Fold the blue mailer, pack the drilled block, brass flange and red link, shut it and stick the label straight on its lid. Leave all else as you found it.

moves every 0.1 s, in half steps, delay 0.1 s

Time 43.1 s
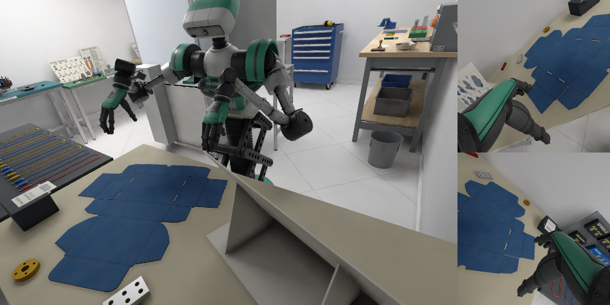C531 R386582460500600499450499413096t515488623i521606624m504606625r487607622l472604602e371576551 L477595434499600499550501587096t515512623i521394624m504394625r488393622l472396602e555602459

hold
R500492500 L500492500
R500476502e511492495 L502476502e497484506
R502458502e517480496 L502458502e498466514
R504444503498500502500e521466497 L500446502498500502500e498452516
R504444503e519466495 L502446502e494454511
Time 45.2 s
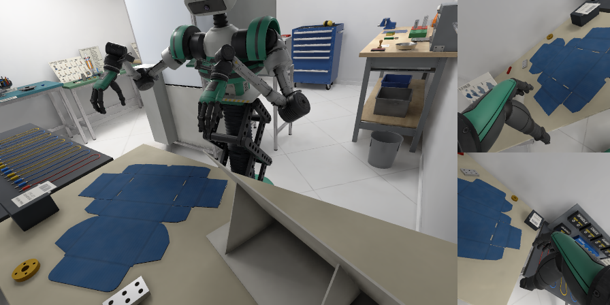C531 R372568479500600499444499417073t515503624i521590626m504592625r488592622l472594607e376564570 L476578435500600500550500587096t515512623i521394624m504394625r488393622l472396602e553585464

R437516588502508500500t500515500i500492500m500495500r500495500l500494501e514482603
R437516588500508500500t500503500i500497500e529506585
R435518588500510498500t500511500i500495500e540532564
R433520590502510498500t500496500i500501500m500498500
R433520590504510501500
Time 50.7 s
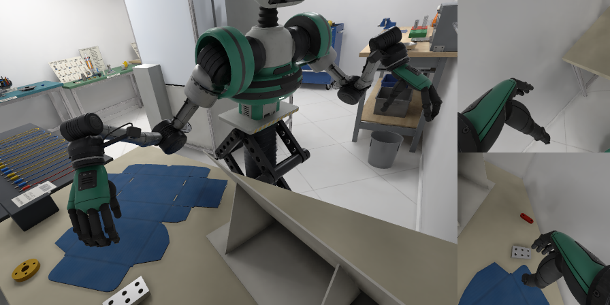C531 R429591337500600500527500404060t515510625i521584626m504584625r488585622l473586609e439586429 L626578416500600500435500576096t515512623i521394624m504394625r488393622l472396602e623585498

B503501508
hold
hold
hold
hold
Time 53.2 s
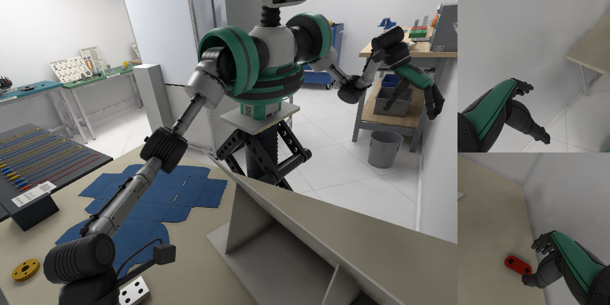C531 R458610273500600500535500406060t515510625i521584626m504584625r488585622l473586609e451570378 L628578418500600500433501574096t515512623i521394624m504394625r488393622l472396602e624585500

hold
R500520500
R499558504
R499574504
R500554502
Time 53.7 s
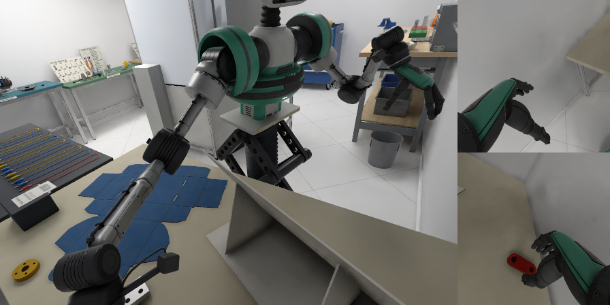C531 R458618274500600500535500406060t515510625i521584626m504584625r488585622l473586609e452572378 L628578418500600499433500574096t515512623i521394624m504394625r488393622l472396602e624585500

R500532500
R500526502
R500518500
R500508500
hold
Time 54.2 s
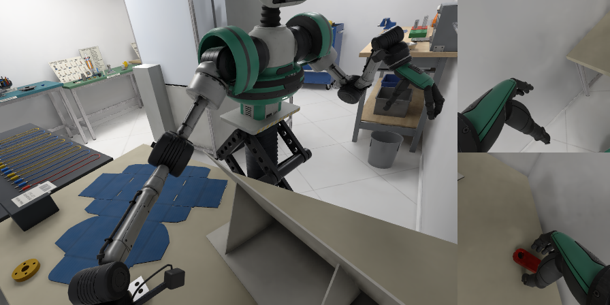C531 R458626273500600500535500406060t515510625i521584626m504584625r488585622l473586609e454574378 L628578418500600500433500574096t515512623i521394624m504394625r488393622l472396602e624585500

hold
R500502502
R500506502
R500508500500498500500
R500508498
R500508500
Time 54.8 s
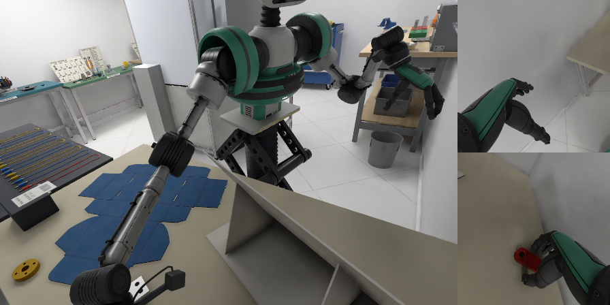C531 R458627273500600500536500407060t515510625i521584626m504584625r488585622l473586609e455574378 L628578418500600500433500574096t515512623i521394624m504394625r488393622l472396602e624585500

R500500500
hold
hold
hold
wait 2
R502498502
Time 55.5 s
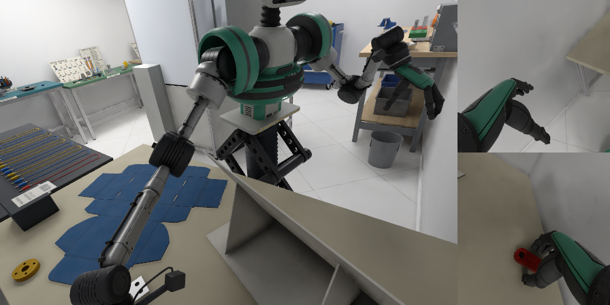C531 R458627273500600500536500407060t515510625i521584626m504584625r488585622l473586609e455574378 L628578418500600500433500574096t515512623i521394624m504394625r488393622l472396602e624585500

R502496502
R502496500
hold
R500498500
hold
Rt500502500i500498500m500497500r500497500l500496500
Rt500508500i500492500m500492500r500492500l500491500
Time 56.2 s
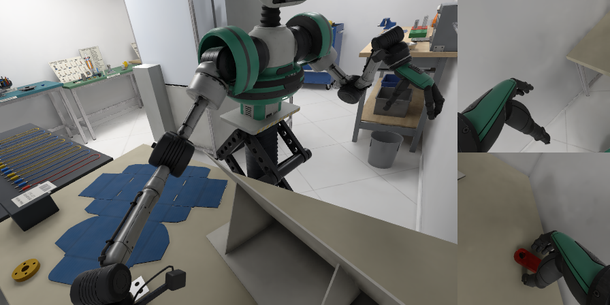C531 R458627273500600500536500407059t515510625i521584626m504584625r488585622l473586609e455574378 L628578417500600500433500574096t515512623i521394624m504394625r488393622l472396602e624585500

Rt500511500i500489500m500488500r500488500l500487500
Rt500511500i500488500m500488500r500488500l500488500
Rt500510500i500487500m500488500r500488500l500488500
Rt500510500i500491500m500493500r500493500l500495500
Rt500506500i500493500m500495500r500495500l500495500
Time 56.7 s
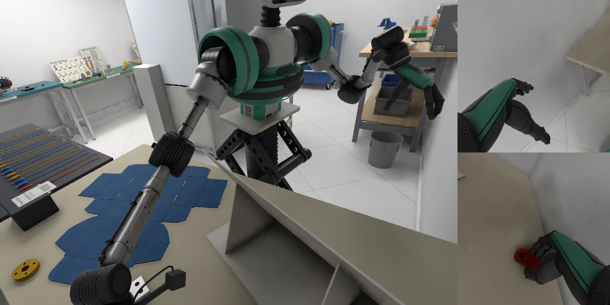C531 R458627273500600500536500407030t515523625i521568626m504568626r488568622l472568609e455574378 L628578418500600500433500574096t515512623i521394624m504394625r488393622l472396602e624585500

Rt500506498i500496499m500499499r500499500l500496500
Rt501517495i500491497m500496498r500497499
Rt502527491i499486495m500493497r500496499
Rt502528490i499485495
Rt502529490i499483495m500491497l500498500
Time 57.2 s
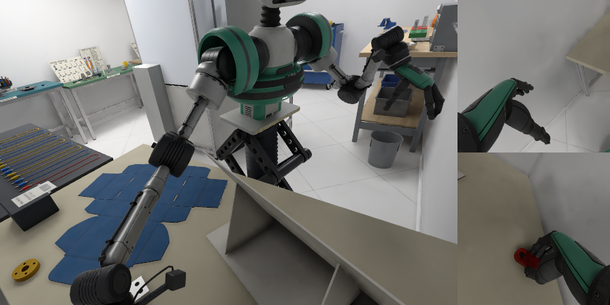C531 R458627273500600500536500407027t516525624i521567626m504567625r487566622l472563609e455574378 L628578417500600500433500574096t515512623i521394624m504394625r488393622l472396602e624585500

Rr501496499
Ri500482494
Rm501491497
R500496500
R500478500
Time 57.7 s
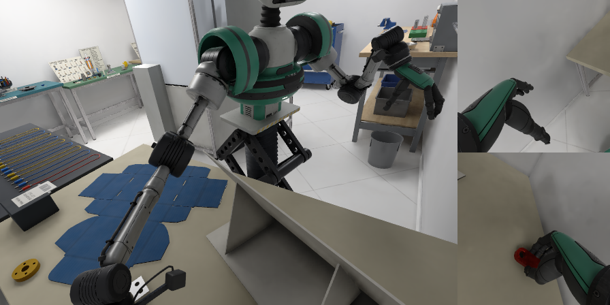C531 R458627273500600500536500407026t516525624i521567626m504566625r488566622l472561609e455574378 L628578417500600500433500574096t515512623i521394624m504394625r488393622l472396602e624585500

R497460504500502502500
R484452526500504500500
R467456552500504500500
R454460570500506500500t500528490
R451462578500508500500
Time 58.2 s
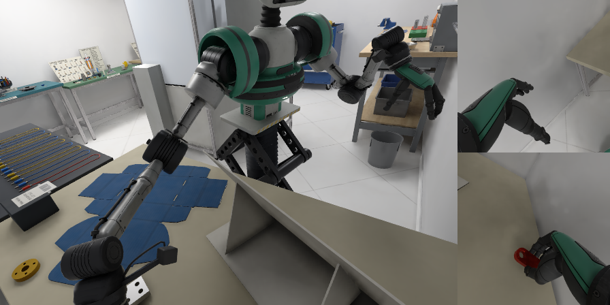C531 R454617281499600500534500406026t516525624i521567626m504566625r488566622l472561609e449575384 L628578417500600500433500574096t515512623i521394624m504394625r488393622l472396602e624585500

R449464580502508498500
R449466580502506498500
R454476585502506500500
R457486589502508500500
R459492593502510500500
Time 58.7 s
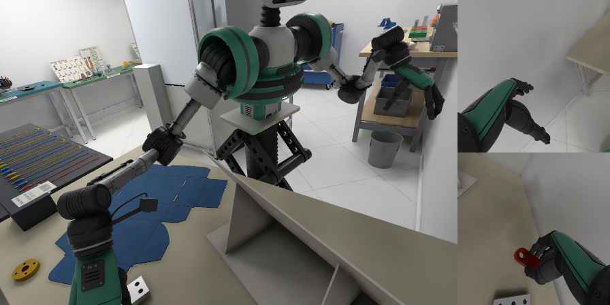C531 R441610302499600499527499404026t516525624i521566626m504566625r488566622l472561609e441580404 L628578417500600500433500574096t515512623i521394624m504394625r488393622l472396602e624585500

R459492593502510498500
R459492593502508498500
R462492586502508500500
R474496555
hold
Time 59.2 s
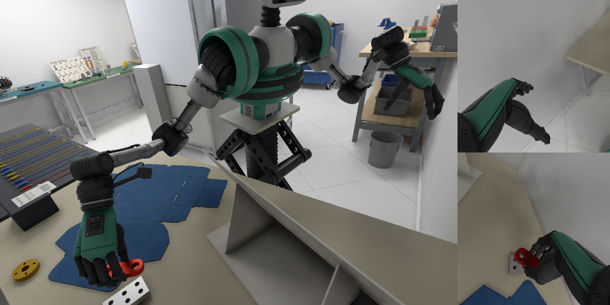C531 R431607325499600499519500402026t516525624i521566626m504566625r488566622l472561609e441585424 L628578418500600500433500574096t515512623i521394624m504394625r488393622l472396602e624585500

hold
hold
hold
hold
B499501500
B497506498
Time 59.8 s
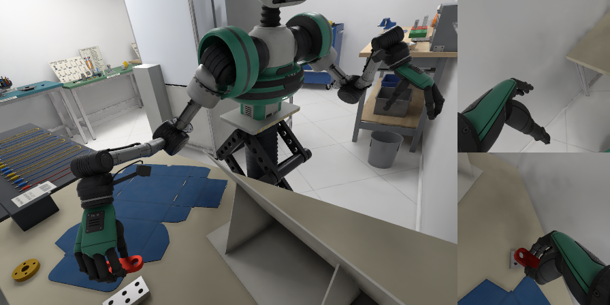C531 R430608326499600500519500402026t516525624i521566626m504566625r488566622l472561609e441585426 L628578417500600500433500574096t515512623i521394624m504394625r488393622l472396602e624585500

R500498502 B493512496
Rt499528490r500495498 B490519495
B487525493
B484531491
B481535490
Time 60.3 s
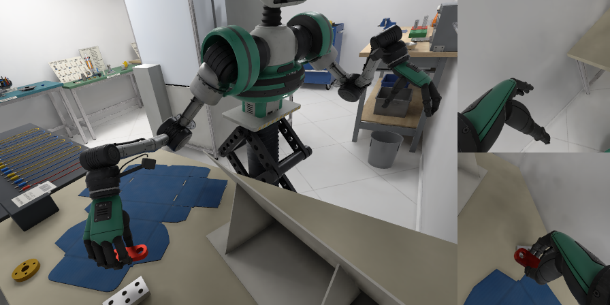C531 R431608335500600500517500402026t515525624i521566626m504566625r488566622l472561609e444585436 L630578424500600500434500575096t515512623i521394624m504394625r488393622l472396602e627585506

Ri499483495r500496499 B478539489
B477543488
B476546487
B475547487
B474547486
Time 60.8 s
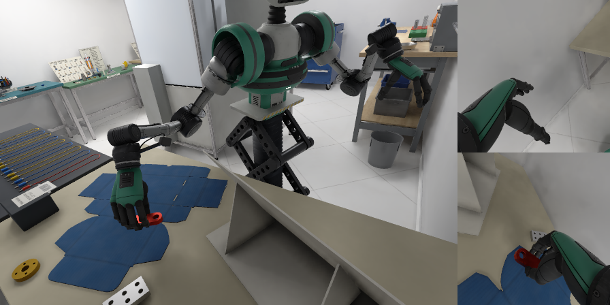C531 R434608362500600500513500401026t515525624i521566626m504566625r487566622l472561609e451585461 L637578442500600500437501578096t515512623i521394624m504394625r488393622l472396602e637585524

B475547486
B476546487
B477543488
B478540489
R500500498 B480536490
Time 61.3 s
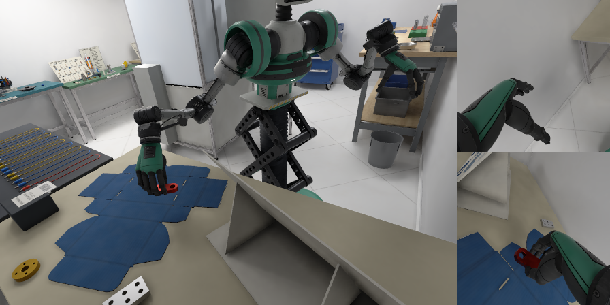C531 R438607392499600500508500400026t515525624i521566626m504566625r487566622l472561609e460585491 L645578463500600499441501581096t515512623i521394624m504394625r488393622l472396602e649585544

B483531491
B487525493
B490519495
B493512496
B496506498
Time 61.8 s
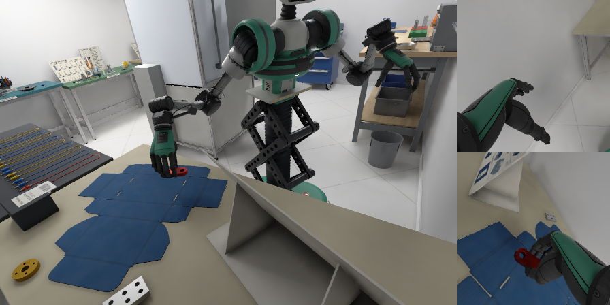C531 R442607411499600500506500400026t515525624i521566626m504566625r487566622l472561609e466585509 L651578475500600499444501583096t515512623i521394624m504394625r488393622l472396602e657585557

hold
hold
hold
hold
hold
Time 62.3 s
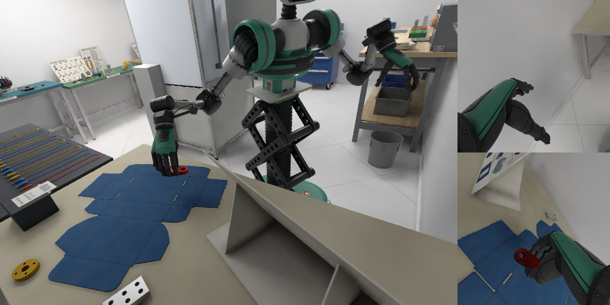C531 R442608413499600500505500400026t515525624i521566626m504566625r487566622l472561609e467585511 L651578476500600500444500583096t515512623i521394624m504394625r488393622l472396602e658585558

hold
hold
R543502498500508500500
R587506498500516500500
R611506499500518500500
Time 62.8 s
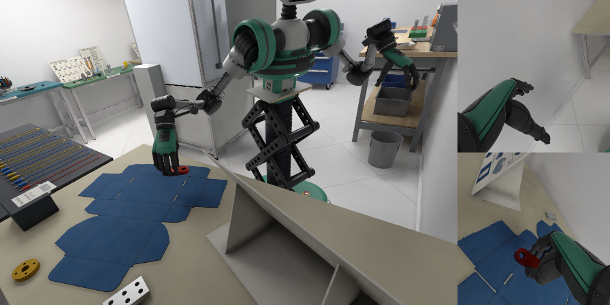C531 R445608413500600500503500400026t515525624i521566626m504566625r487566622l472561609e468586511 L651578476500600500444501583096t515512623i521394624m504394625r488393622l472396602e658585558

R611504499500518500500
R607506499500518500500
R605506498500518500500
R607506497500518498500
R609506497500518498500
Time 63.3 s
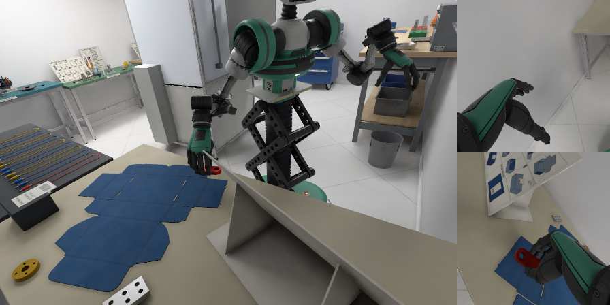C531 R473610412499600500486500401026t515525624i521566626m504566625r487566622l472561609e477593515 L651578476500600500444500583096t515512623i521394624m504394625r488393622l472396602e658585558

R607506499500518500500
R605506496500516500500
R602506480500512498500
R598506463500510498500
R595506453502508500500
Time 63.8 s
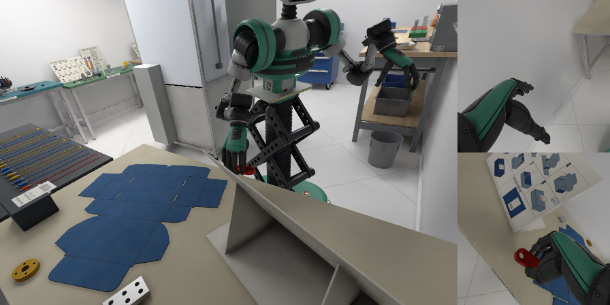C531 R501611410500600500471500404026t515525624i521566626m504566625r487566622l472561609e487599508 L651578476500600499444501583096t515512623i521394624m504394625r488393622l472396602e658585558

R594506448502506500500
R589504444500504500500
R585504439
R582504434
R580506430
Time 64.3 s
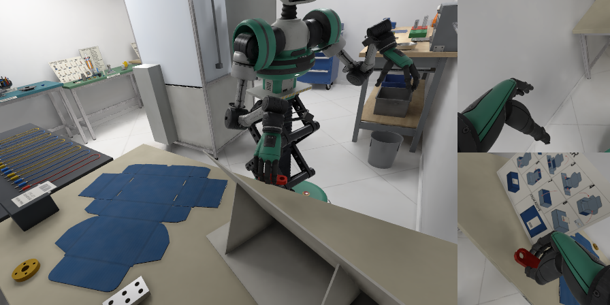C531 R525613396500600501466501406026t515525624i521566626m504566625r487566622l472561609e499601488 L651578476500600499444501583096t515512623i521394624m504394625r488393622l472396602e658585558

R579506428
R579506428
R579506428498500500500
R576510430
R561528438
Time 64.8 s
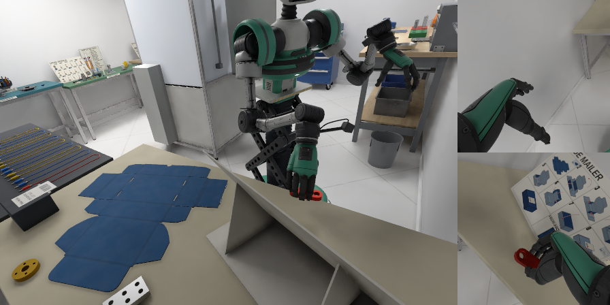C531 R546615377500600501466501406026t515525624i521566626m504566625r487566622l472561609e515597469 L651578476500600500444501583096t515512623i521394624m504394625r488393622l472396602e658585558

R541546451
R522548473
R505536491
R498528502
R497526504
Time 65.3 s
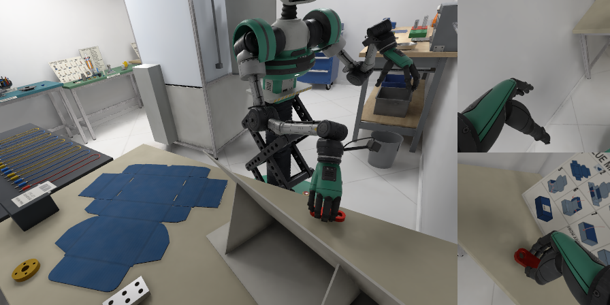C531 R556624366500600501466500406026t515525624i521566626m504566625r487566622l472561609e523592463 L651578476500600500444500583096t515512623i521394624m504394625r488393622l472396602e658585558

R500516502
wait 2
Rt500521494i500487496m500493498r501496499
Rt500507499i500496499m500498500r500499500
Rt500499500i500501500m500501500r500501500
Rt500499500i500501500m500501500r500501500l500502500
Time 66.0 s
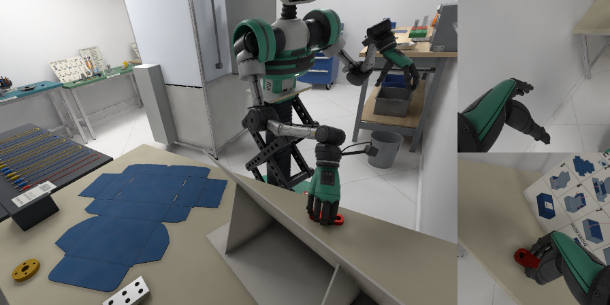C531 R556627366500600500466500406028t515524625i521567626m504567626r487566622l472561609e522593464 L651578476500600499444500583096t515512623i521394624m504394625r488393622l472396602e658585558

Rt500499500i500502500m500502500r500502500l500503500
Rt500498500i500502500m500502500r500503500l500504500
Rt500495500i500506500m500505500r500506500l500507500
Rt500495500i500509500m500506500r500507500l500511500
Rt500497500i500508499l500511500
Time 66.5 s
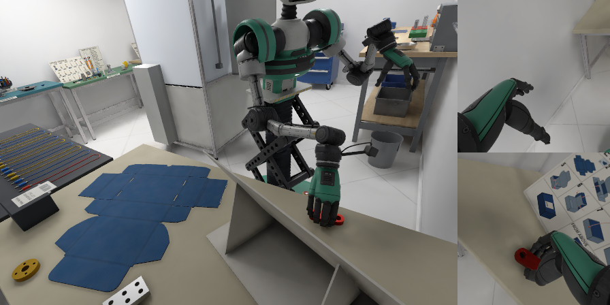C531 R556627366500600500466500406037t515520625i521572626m504571626r487572622l472568609e522593464 L651578476500600499444500583096t515512623i521394624m504394625r488393622l472396602e658585558

Ri500505499
Ri500500499
Rt500501500i500498501
Ri500497501
hold
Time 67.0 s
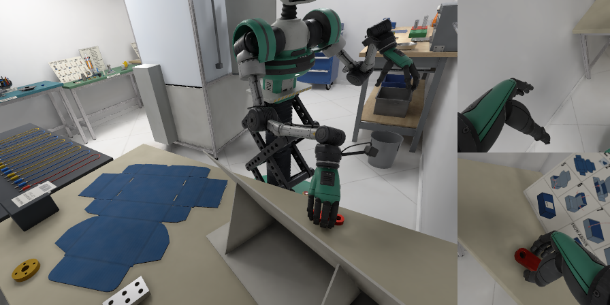C531 R556627366500600500466500406042t515518625i521576626m504575626r487575622l472577609e522593464 L651578476500600499444500583096t515512623i521394624m504394625r488393622l472396602e658585558

hold
R500474502t500498500i500501500m500502500r500502500l500502500
R495446507t500492500i500508500m500508500r500508500l500508500
R480430526t500487500i500513500m500513500r500513500l500513500e479504503
R463432547t500485500i500515500m500515500r500514500l500514498e463514517
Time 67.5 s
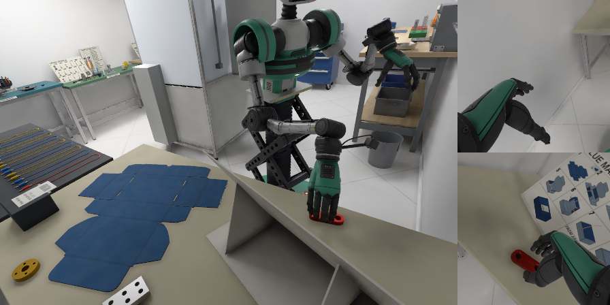C531 R555620368500600500466500406051t515514625i521580626m504580626r487581622l472583609e522593463 L651578476500600500444500583096t515512623i521394624m504394625r488393622l472396602e658585558

R440456567
R423484574
R415500577
R415500577r500501500
R415500577
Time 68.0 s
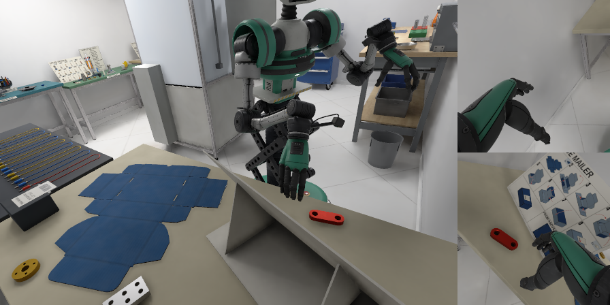C531 R537613385500600499466499406076t515501625i521592626m504592626r487592622l472593608e509599475 L651578476500600500444500583096t515512623i521394624m504394625r488393622l472396602e658585558

R413500577
R408500570
R404498564502496500500
R401496559502494500500
R404492553502492500500e449482576
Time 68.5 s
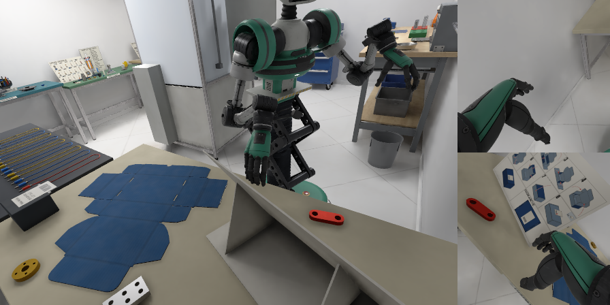C531 R514612404500600500468500405076t515501625i521592626m504592626r487593622l472593608e494601497 L651578476500600499444500583096t515512623i521394624m504394625r488393622l472396602e658585558

R417486533502484500500
R434480509500476500500
R449474487500468500500
R459472476500464500500
R464470471500462500500
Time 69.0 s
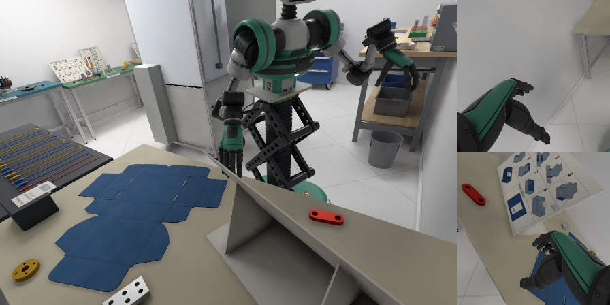C531 R496607408500600500488500401076t515501625i521592626m504592626r487593622l473593608e482596507 L651578476500600499444500583096t515512623i521394624m504394625r488393622l472396602e658585558

R465470473500464500500
R478478483500476500500
R491492495
hold
R500500500
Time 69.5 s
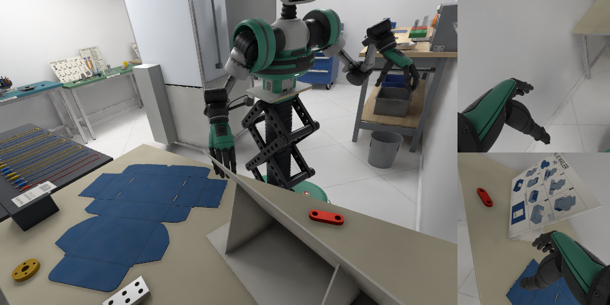C531 R490603403500600500509500400076t515501625i521592626m504592626r487593622l473593608e475592501 L651578476500600499444500583096t515512623i521394624m504394625r488393622l472396602e658585558

hold
B501495499
B502485497
B504474495
B506465492
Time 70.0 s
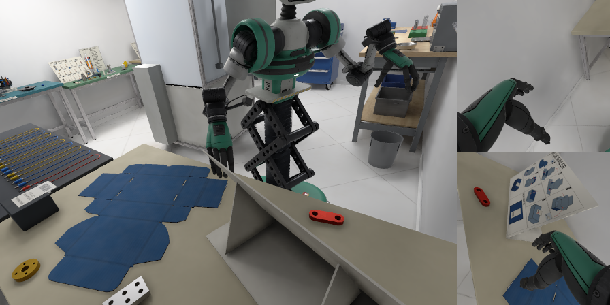C531 R487602402499600500508500400076t515501625i521592626m504592626r487593622l473593608e473592500 L649578474500600499444501583096t515512623i521394624m504394625r488393622l472396602e656585556

B507456490
B508449489
B508444489
B509441488
B509440487
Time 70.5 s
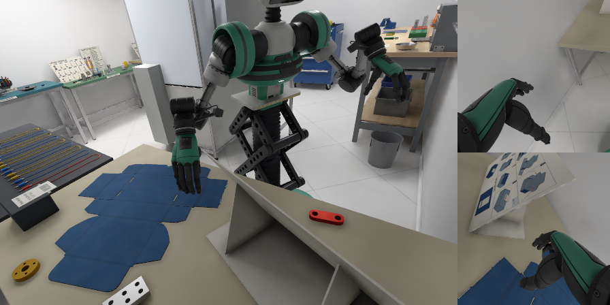C531 R462603387500600500505500400076t515501625i521592626m504592626r487593622l473593608e454592487 L627578453500600499448500585096t515512623i521394624m504394625r488393622l472396602e639585537

B509441487
B508444488
B508449489
B507455491
B506464492
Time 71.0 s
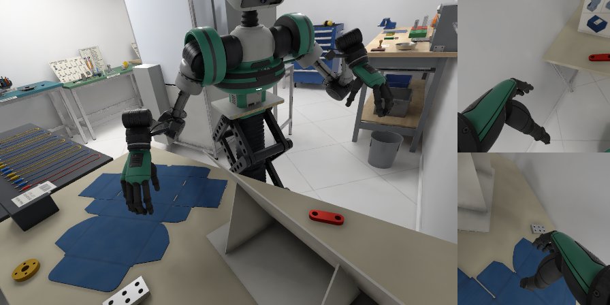C531 R433603371500600500500500400076t515501625i521592626m504592626r487593622l473593608e430592471 L600578430500600500451500587096t515512623i521394624m504394625r488393622l472396602e616585513

B504474494
B503485497
hold
hold
hold
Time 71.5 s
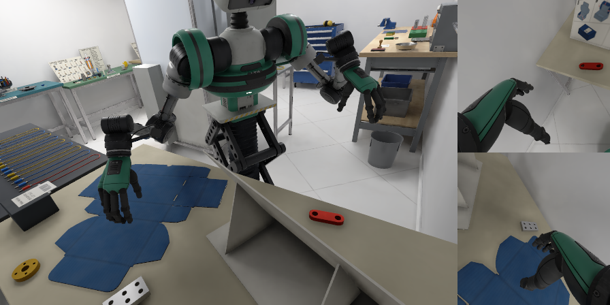C531 R424603366500600500499500400076t515501625i521592626m504592626r487593622l473593608e420592465 L592578422500600500453500588096t515512623i521394624m504394625r488393622l472396602e607585503

hold
hold
hold
hold
hold
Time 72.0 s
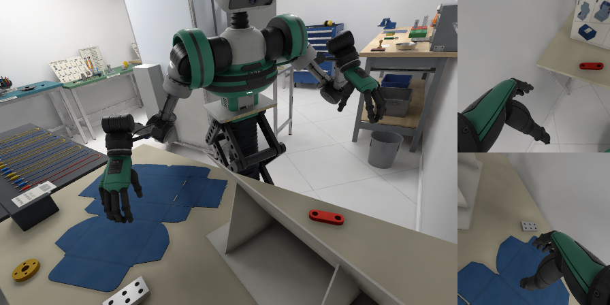C531 R424603366500600500499500400076t515501625i521592626m504592626r487593622l473593608e420592465 L592578423500600500453500588096t515512623i521394624m504394625r488393622l472396602e607585504

R505504464500484500500
R508510428500468500500
R510512411500462500500
R510512411500462500500
R510510411498462500500
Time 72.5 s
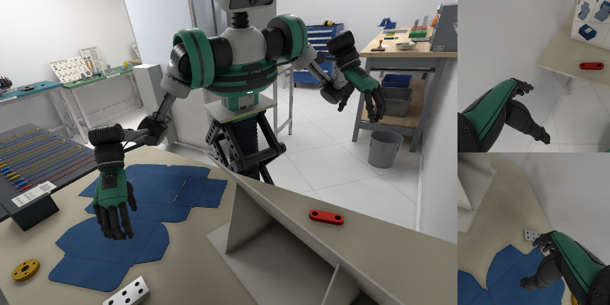C531 R426605352500600501520501402076t515501625i521592626m504592626r487593622l473593608e416589454 L592578423500600499453501588096t515512623i521394624m504394625r488393622l472396602e607585504

R512510413498462500500
R512510413498460500500
R510510411498460500500
R510510411498462498500
R509510417496466497500
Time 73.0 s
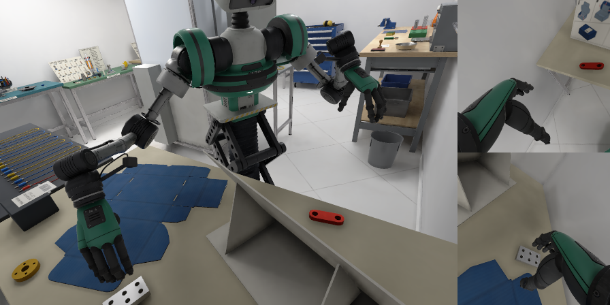C531 R429608329499600501553501415076t515501625i521592626m504592626r487593622l473593608e415579431 L592578423500600499453501588096t515512623i521394624m504394625r488393622l472396602e607585504

R505504448496478499500
hold
R500498500
R500498500
hold
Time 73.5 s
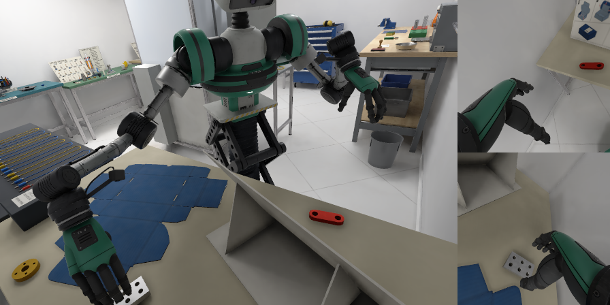C531 R430609320500600500564500423076t515501625i521592626m504592626r487593622l473593608e419572419 L592578423500600499453501588096t515512623i521394624m504394625r488393622l472396602e607585504

R500508498
R500540498
R498572498500498500500
R498570498
R498548498
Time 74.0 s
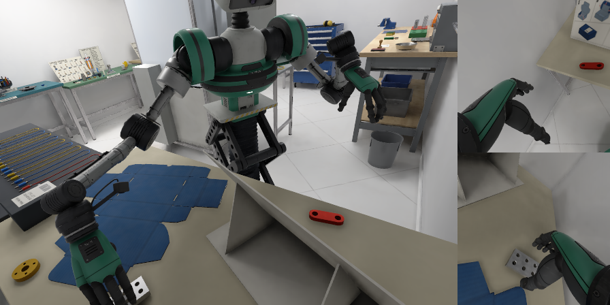C531 R430619319500600500565500424076t515501625i521592626m504592626r487593622l473593608e421574419 L592578423500600499453500588096t515512623i521394624m504394625r488393622l472396602e607585504

R500538500
R500532502
R500520500
hold
hold
